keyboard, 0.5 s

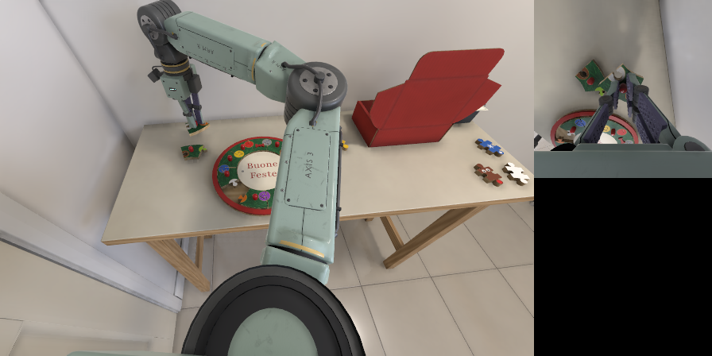R -218 398 536, 0 100 1, 24 -1 97, 11. Camera 471, 0 78 62, 100 0 0

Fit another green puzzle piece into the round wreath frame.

> d77 r1 s118 e49 x3
